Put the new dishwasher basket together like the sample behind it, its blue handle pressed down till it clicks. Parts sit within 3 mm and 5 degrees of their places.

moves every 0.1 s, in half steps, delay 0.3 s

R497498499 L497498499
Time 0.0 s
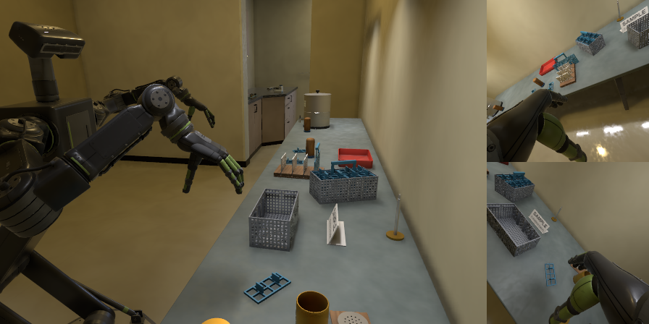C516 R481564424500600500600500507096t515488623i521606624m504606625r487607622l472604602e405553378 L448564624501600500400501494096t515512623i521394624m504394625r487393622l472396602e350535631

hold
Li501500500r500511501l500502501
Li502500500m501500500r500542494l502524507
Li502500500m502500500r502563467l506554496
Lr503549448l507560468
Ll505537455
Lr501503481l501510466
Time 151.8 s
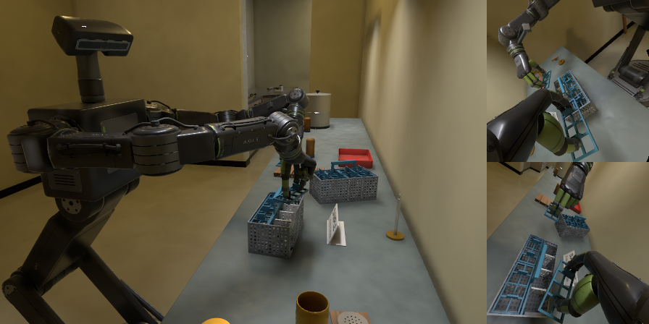C516 R532584463495600504556499583053t515512624i523580625m506580625r490543556l478542551e459537399 L537577526500600501533499594054t515490624i524422626m506422625r490457556l478458551e482553568

R477530509504486502500
R481516507
hold
hold
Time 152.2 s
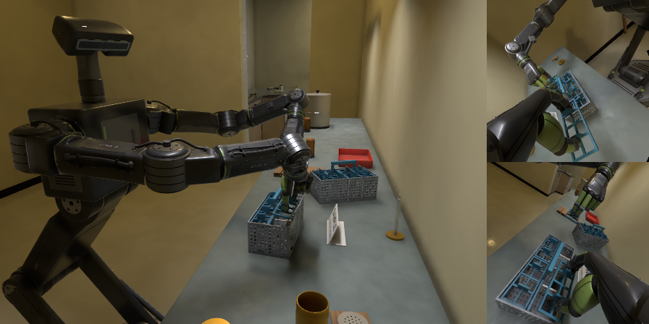C516 R529594465488599509535495593053t515512624i523580625m506580625r490543556l478542551e460546405 L537577526500600501533499594054t515490624i524422626m506422625r490457556l478458551e482553568

R496498498
hold
hold
R498500501
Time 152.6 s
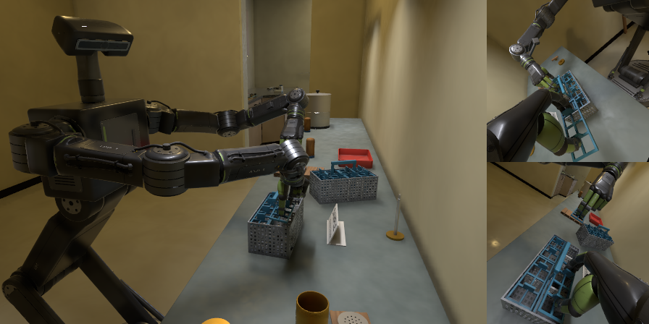C516 R527597466488599510534495594053t515512624i523580625m506580625r490543556l478542551e460547404 L537577526500600501533499594054t515490624i524422626m506422625r490457556l478458551e482553568

R499504505497500499500
R498510504
R497512499
R499508494
R500502488499500498500
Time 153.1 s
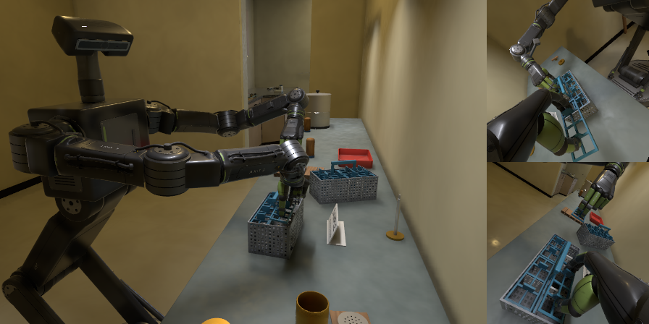C516 R527598467488599508534496594053t515512624i523580625m506580625r490543556l478542551e460547405 L537577526500600501533499594054t515490624i524422626m506422625r490457556l478458551e482553568

R497504490497500490500
R492508498494502482500
R491508501490502483500 Lt503476497
R492508502488500488500
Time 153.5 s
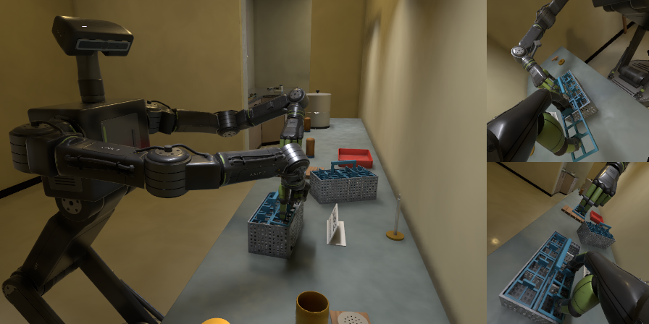C516 R528600465489599508534496594053t515512624i523580625m506580625r490543556l478542551e460548405 L537577526500600501533499594054t515490624i524422626m506422625r490457556l478458551e482553568

R495508503490500494500
R497506502490500499500
R497502502495500499500
hold
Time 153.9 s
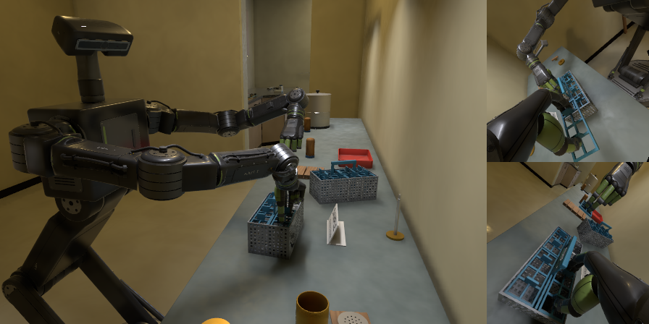C516 R527603466500600500534500594053t515512624i523580625m507580625r490543556l478542551e459548400 L537577526500600501533499594054t516490624i524422626m506422625r490457556l478458551e482553568

hold
R496502498t501518498i500492499m499491499
R496502498498500501500t500506500i500497500m500497500
Rt500499500i500501500m500501500 Lt500476496
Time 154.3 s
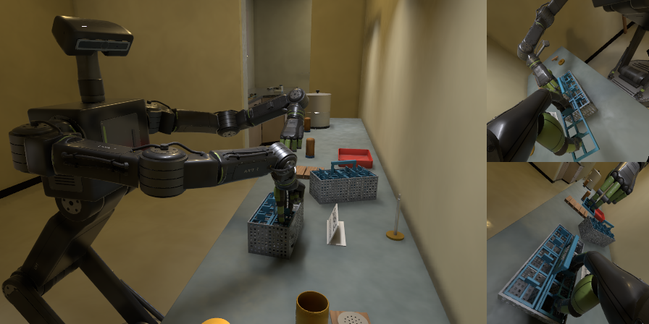C516 R527603466501600497534502594053t515512624i523580625m506580625r490543556l478542551e459547401 L537577526500600501533499594054t516490624i524422626m506422625r490457556l478458551e482553568

R497500499t500497500i500503500m500503500
R499498498t500496500i500505500m500505500
R499494498t500489500i500512500m500512500r500498504l500498504
R501486497t500489500i500510500m500510500l500499503
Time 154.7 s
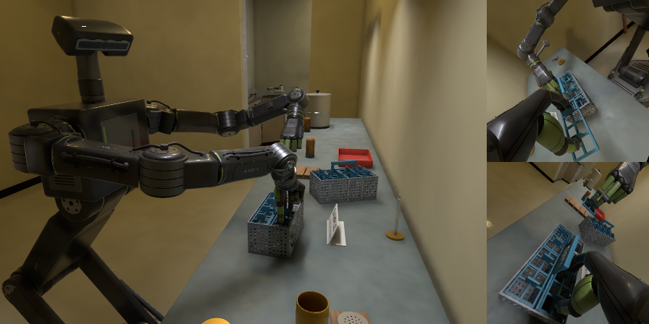C516 R527603466500600497534503594056t515510624i524581625m506581625r490543556l478542551e459547401 L537577526500600501533499594053t516490624i524422626m506422625r490457556l478458551e482553568

R501476497t500494500m500506500r500498507l501498505
R505456497t500500499i500501500r500499504
R510438494t500502500r500500504l500500502e505468513
R510426494r500500502l500500502e505458513
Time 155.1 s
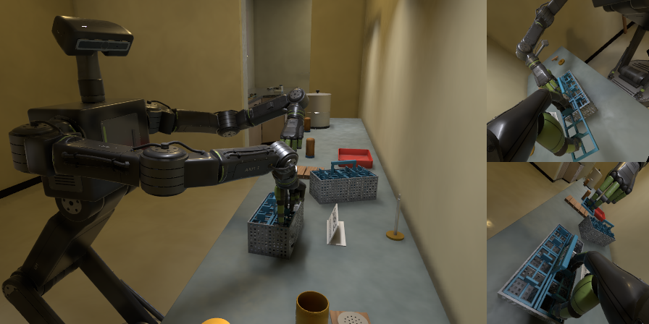C516 R528602466500600496534503594078t515499625i524593625m506593625r490541559l478541554e459546402 L537577526500600501533499594053t515490624i524422626m506422625r490457556l478458551e482553568

R506430494r500500502 L498498492
R499454487r500500502 L505504453500498504500
R493480472502502499500l500500502 L513508411500498507500
R483486436502504499500r500499501 L516510390500500507500
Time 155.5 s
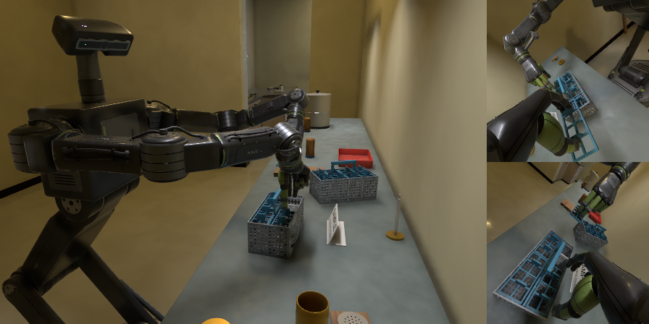C516 R530589465500600496534503594077t515500624i524593626m506593625r490541564l478540557e460540403 L537577526500600501533499594053t515490624i524422626m506422625r490457556l478458551e482553568

R475482406503506501500l501500501 L517510388499500505500
R470478395503508501500e460492417 L515512391497498506500
R468478396503508501500e457488423 L510520403498498508500
R469476397503508501500e454492430 L497550437500500512500
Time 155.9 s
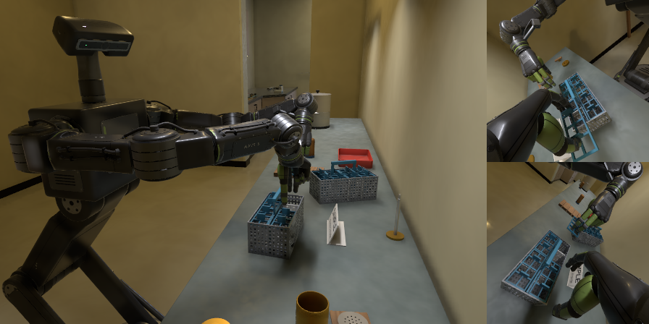C516 R528584455500600497536503593077t515500625i524593626m506593626r490540566l478539559e458537397 L541579508495600500533502594053t515490624i524422626m506422625r490457556l478458551e487553557

R470480402503506501500e457500439 L482576469501502518500
R479480424502504499500 L474564492501500513500
R486490453 L472538503
R491496477499502503500 L481516507
